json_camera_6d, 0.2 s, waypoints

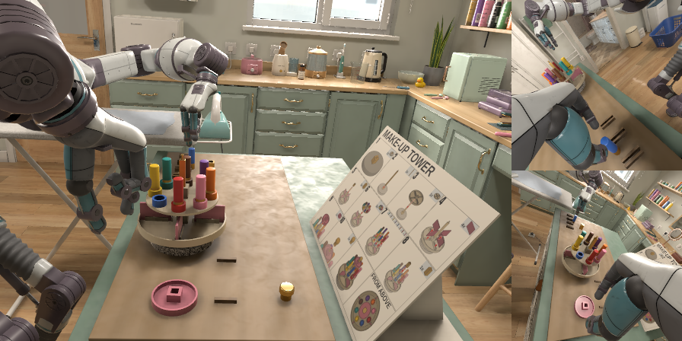R -199 56 552, -7 92 39, 45 -32 84, 19, tips 21 30 153, 22 86 155, 8 54 93. L -193 -100 1201, -7 93 35, 15 -34 93, 18, tips 22 -32 153, 23 -85 155, 8 -54 93. Camera 1343, 7 -92 -39
{"right": {"position": [-0.199, 0.056, 0.552], "rotation": [-0.893, -0.230, 0.388, 0.446, -0.321, 0.836], "gripper": 0.019, "thumb": [0.021, 0.030, 0.153], "index": [0.022, 0.086, 0.155], "middle": [0.008, 0.054, 0.093]}, "left": {"position": [-0.193, -0.100, 1.201], "rotation": [-0.987, -0.120, 0.112, 0.146, -0.339, 0.929], "gripper": 0.018, "thumb": [0.022, -0.032, 0.153], "index": [0.023, -0.085, 0.155], "middle": [0.008, -0.054, 0.093]}}

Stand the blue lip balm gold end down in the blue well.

{"right": {"position": [-0.199, 0.056, 0.552], "rotation": [-0.893, -0.230, 0.387, 0.445, -0.321, 0.836], "gripper": 0.019, "thumb": [0.021, 0.030, 0.153], "index": [0.022, 0.085, 0.155], "middle": [0.008, 0.054, 0.092]}, "left": {"position": [-0.194, -0.078, 1.210], "rotation": [-0.984, -0.132, 0.116, 0.155, -0.337, 0.929], "gripper": 0.015, "thumb": [0.022, -0.034, 0.153], "index": [0.023, -0.081, 0.155], "middle": [0.008, -0.055, 0.093]}}
